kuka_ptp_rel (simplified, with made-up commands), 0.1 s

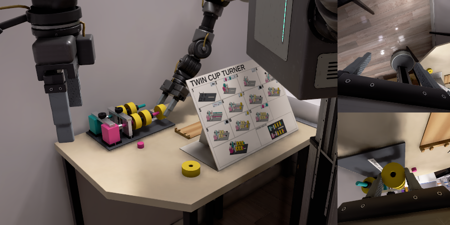R joints 32 84 -100 105 17 1 61, 358 -479 62, 60 36 -71, -52 86 0, 50. L joints 131 32 -129 89 -76 34 139, 558 333 440, 0 0 -100, 0 -100 0, 110. Torso joints 854. Camera 465 846 668, -9 -90 -42, -99 12 -4

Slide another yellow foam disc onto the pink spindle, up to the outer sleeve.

R: PTP_REL {A1 -0.10, A2 0.16, A3 -0.05, A4 0.19, A5 0.17, A6 -0.29, A7 -0.21}
R: GRIP(46.3)
L: PTP_REL {A1 0.26, A2 0.22, A3 0.20, A4 0.64, A5 -0.07, A6 -0.15, A7 0.42}
